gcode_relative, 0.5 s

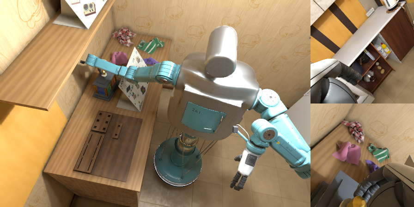R -144 -749 205, 1 -1 -100, -99 10 -1, 23, tips 14 27 125, 24 64 125, 6 65 125. L 376 172 473, 0 0 -100, -100 0 0, 96, tips 15 12 123, 21 -106 124, 4 -106 125. Base. Camera 722 -114 1271, -56 -14 -82, -33 94 7

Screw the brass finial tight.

T1 G91 G1 X0.2 Y0.0 Z-0.1 A0.1 B-0.1 C-17.6 S8.1
T1 M100 (thumb) 1.4 0.4 -0.7
